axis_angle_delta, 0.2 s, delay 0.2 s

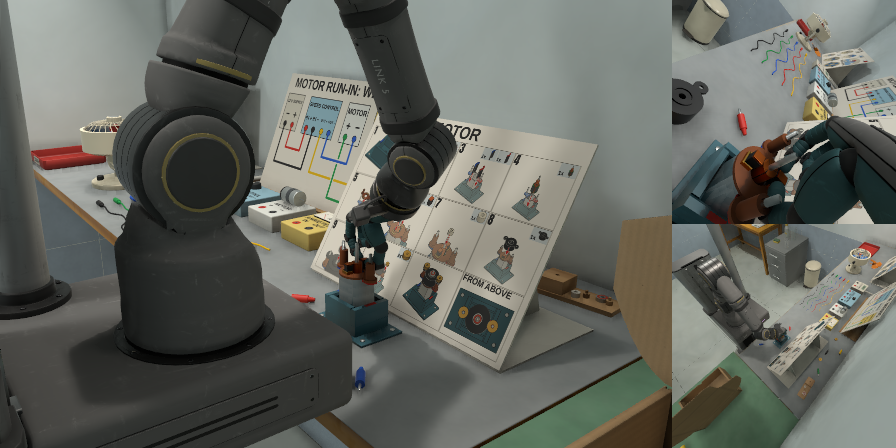R 362 123 88, 7 8 -99, 14 99 9, 6, tips 15 26 90, 16 50 92, 6 38 53. Base. Camera -152 -526 411, 55 77 -30, 81 -58 -1

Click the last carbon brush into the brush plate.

position: -0.1 -0.1 0.9; rotation: -0.83 0.56 0.05 0.5; gripper: 0.7; thumb: 0.1 -0.2 0.0; index: 0.0 -0.1 0.0; middle: 0.0 0.0 0.0
base: 0.0 0.0 0.0
